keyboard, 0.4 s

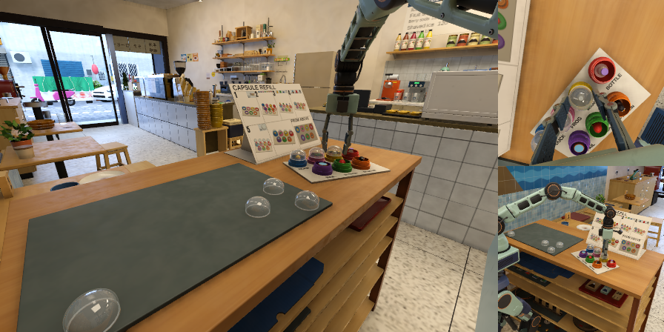R 309 216 779, 0 100 0, 96 0 -28, 55. Base. Camera 272, 0 35 94, 100 -1 0

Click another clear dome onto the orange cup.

> r6 z13
